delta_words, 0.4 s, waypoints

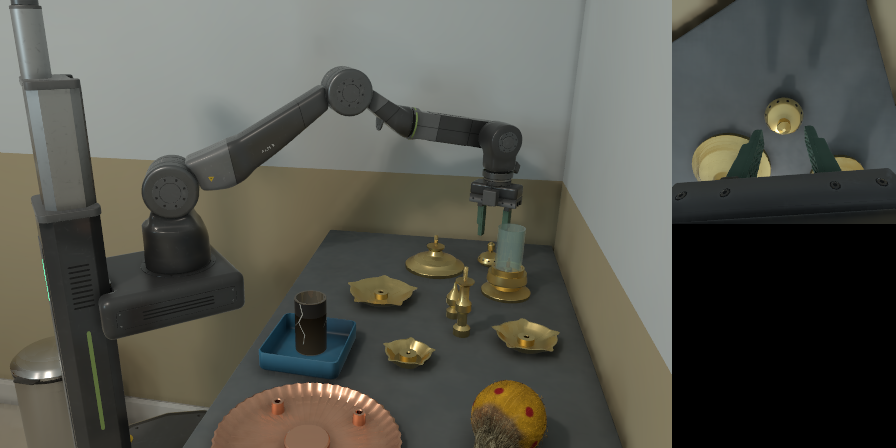R 374 479 1330, 0 100 0, 82 0 -57, 46. Base. Camera 561, 0 33 95, 100 0 0

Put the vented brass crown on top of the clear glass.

R left 1 down 29 tipaway 0
